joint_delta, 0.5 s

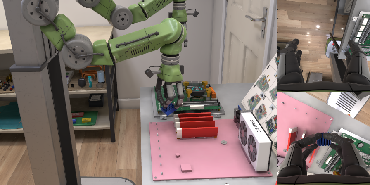R joints -12 -29 49 84 127 137 21, 377 -142 78, -5 -3 -100, -49 87 0, 2, tips 19 -12 141, 18 6 140, -18 26 146, -18 -26 146. L joints 24 -11 50 79 73 -163 147, 435 356 169, 0 0 -100, 13 -99 0, 126, tips 18 74 147, 18 -74 147, -18 -74 147, -18 74 147. Torso joints 784. Base. Camera 368 -1186 588, -8 91 -41, 100 7 -4

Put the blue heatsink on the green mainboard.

R500500500500500500500498t500510495i500488493m500460480r500539480 B500500500
